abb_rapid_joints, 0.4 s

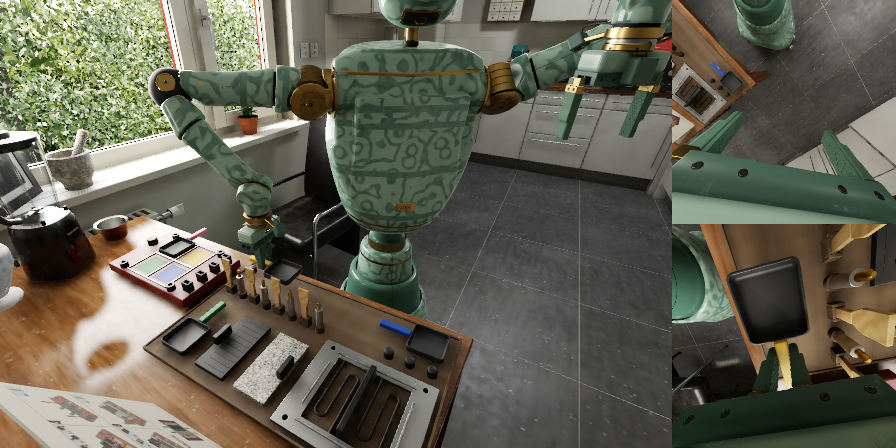R joints -15 98 -42 137 54 -53 -154, 180 -385 66, 0 0 -100, 81 -58 0, 15. L joints 141 49 -111 110 159 -115 95, 404 232 454, 0 0 -100, 0 100 0, 110. Torso joints 355. Base. Camera 925 -272 595, -87 9 -49, 11 99 0
T_ROB_R: MoveAbsJ [-14.6,98.5,-41.7,137.1,53.5,-52.8,-153.6], vmax, fine, tool0;
T_ROB_R: g_MoveTo 15.3;
T_ROB_L: MoveAbsJ [141.3,48.8,-111.4,109.9,159.4,-114.6,94.6], vmax, fine, tool0;
T_ROB_L: g_MoveTo 110.0;
Set_torso [355.0];
Set_base [0.0,0.0,0.0];

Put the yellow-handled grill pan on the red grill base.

T_ROB_R: MoveAbsJ [-5.1,116.1,-70.0,134.6,25.8,-22.7,-145.3], vmax, fine, tool0;
T_ROB_R: g_MoveTo 0.3;
